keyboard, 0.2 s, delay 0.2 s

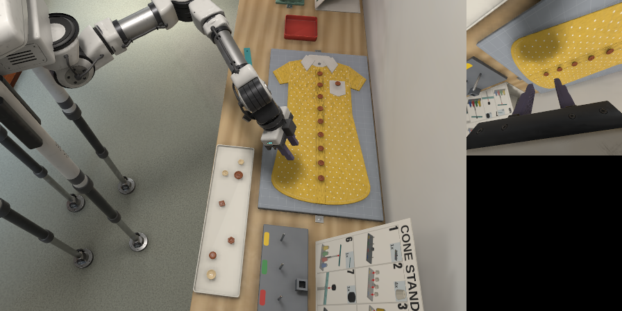R 165 841 484, 51 84 -19, 33 1 94, 40. Base. Camera 984, 0 88 48, 100 0 0

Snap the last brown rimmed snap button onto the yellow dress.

esc
